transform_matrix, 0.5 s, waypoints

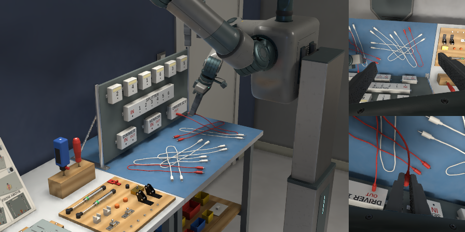R 504 -62 1035, 35 7 -93, -21 98 0, 11. L 327 212 1469, 0 0 -100, -23 97 0, 128. Base. Camera -656 1761 1909, 53 -76 -38, -82 -57 -1
right matrix: -0.913 -0.207 0.352 0.504 -0.194 0.978 0.071 -0.062 -0.359 -0.004 -0.933 1.035; gripper: 0.011
left matrix: -0.973 -0.233 -0.001 0.327 -0.233 0.973 0.003 0.212 0.000 0.004 -1.000 1.469; gripper: 0.128
base: 0.000 0.000 0.000

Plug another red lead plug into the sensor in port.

right matrix: -0.931 -0.033 0.364 0.539 -0.028 0.999 0.017 0.082 -0.364 0.006 -0.931 1.010; gripper: 0.000
left matrix: -0.973 -0.233 -0.001 0.327 -0.233 0.973 0.003 0.213 0.000 0.003 -1.000 1.469
